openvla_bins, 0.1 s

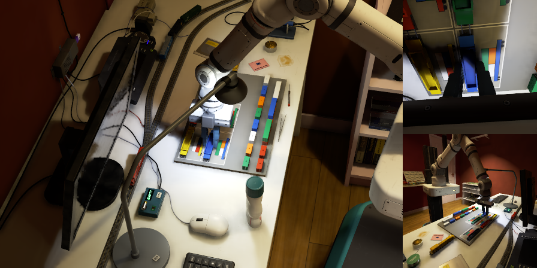R 26 21 1848, -1 80 60, 97 15 -18, 19. Base. Camera 1421, -4 -66 -75

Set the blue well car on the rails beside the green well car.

128 128 128 128 128 128 66 128 128 128
